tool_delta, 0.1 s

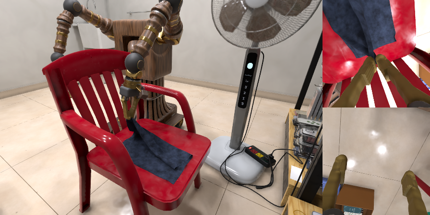R -577 374 1001, 0 100 0, 83 0 -56, 100. L -130 328 627, -16 98 -10, -57 -17 -80, 2. Camera 826, 0 42 91, 100 0 0

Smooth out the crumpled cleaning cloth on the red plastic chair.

R500500500500500500500 L496527531499500500498
